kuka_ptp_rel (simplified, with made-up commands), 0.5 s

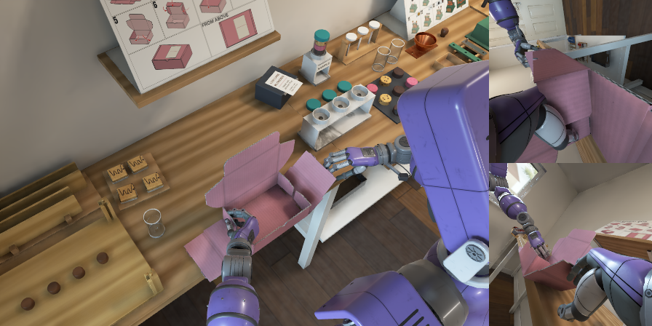R joints 14 38 -7 79 122 -62 -95, 428 -215 63, 33 59 -74, 35 65 68, 44, tips 15 17 124, 21 76 125, 4 76 125, -12 77 121. L joints 29 43 -49 98 43 -12 -79, 496 122 39, 90 0 -44, 5 99 9, 0, tips 14 -35 124, 21 -47 125, 3 -46 124, -12 -46 121. Torso joints 527. Base. Camera 25 455 1121, 46 -36 -81, -60 -80 2

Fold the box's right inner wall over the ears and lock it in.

R: PTP_REL {A1 6.10, A2 -1.44, A3 -7.17, A4 6.40, A5 -2.36, A6 0.84, A7 6.89}
R: GRIP(43.8)
